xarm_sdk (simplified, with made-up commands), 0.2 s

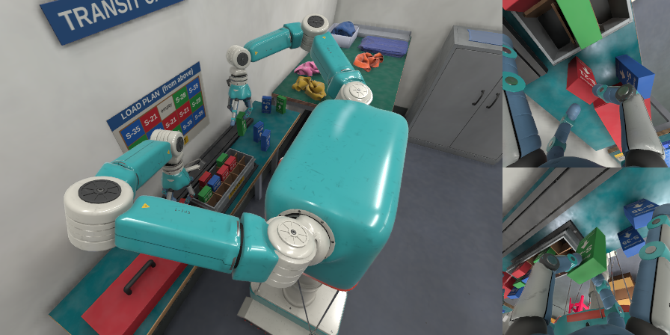R 423 -220 184, -8 17 -98, -98 -20 5, 19, tips 0 -17 123, 92 0 112, 0 16 124, -91 0 113. L 425 173 106, -5 16 -99, -96 -30 0, 26, tips 0 20 123, 96 0 109, 0 -20 124, -96 0 109. Base. Camera -2 472 744, 33 -60 -73, -88 -47 -2
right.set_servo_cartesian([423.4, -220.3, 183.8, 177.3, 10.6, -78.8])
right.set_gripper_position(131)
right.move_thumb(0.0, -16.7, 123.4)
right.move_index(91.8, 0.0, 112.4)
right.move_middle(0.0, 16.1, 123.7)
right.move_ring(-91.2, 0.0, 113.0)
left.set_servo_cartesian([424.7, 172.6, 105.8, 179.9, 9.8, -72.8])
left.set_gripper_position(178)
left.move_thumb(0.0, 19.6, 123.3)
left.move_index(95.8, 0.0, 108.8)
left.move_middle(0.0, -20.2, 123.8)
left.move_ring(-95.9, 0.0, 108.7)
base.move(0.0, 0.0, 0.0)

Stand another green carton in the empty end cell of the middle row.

right.set_servo_cartesian([412.5, -165.5, 191.3, 171.0, 11.0, -86.4])
right.set_gripper_position(30)
right.move_thumb(0.0, -12.1, 121.6)
right.move_index(92.0, 0.0, 112.5)
right.move_middle(0.0, 9.9, 121.2)
right.move_ring(-91.9, 0.0, 112.5)
left.set_servo_cartesian([425.1, 172.6, 105.3, 179.9, 9.8, -72.8])
left.set_gripper_position(179)
left.move_index(95.3, 0.0, 108.8)
left.move_middle(0.0, -20.7, 123.8)
left.move_ring(-96.0, 0.0, 108.6)
